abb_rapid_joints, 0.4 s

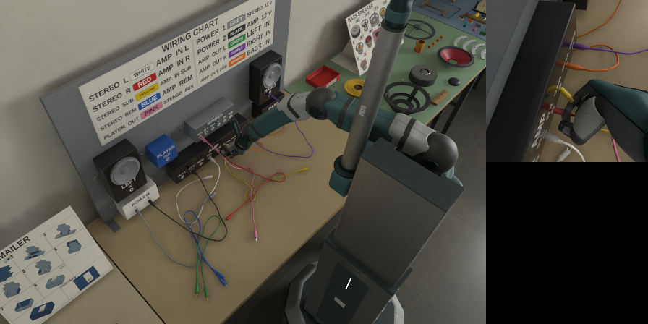R joints -103 81 62 11 127, -116 691 49, -62 55 -56, 66 -2 -75, 0, tips 17 40 107, 20 51 103, 7 45 63. Torso joints 803. Base. Camera -821 -156 1326, 45 46 -77, 71 -70 0
MoveAbsJ [-102.9,80.7,62.4,11.1,126.7], vmax, fine, tool0;
g_MoveTo 0.0;
Set_thumb [17.3,39.7,106.7];
Set_index [19.9,50.7,102.9];
Set_middle [6.6,44.9,63.0];
Set_torso [803.1];
Set_base [0.0,0.0,0.0];

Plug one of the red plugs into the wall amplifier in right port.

MoveAbsJ [-103.1,82.5,58.7,12.4,126.0], vmax, fine, tool0;
Set_thumb [20.8,61.2,91.1];
Set_index [22.2,37.6,97.4];
Set_middle [6.6,45.0,62.9];
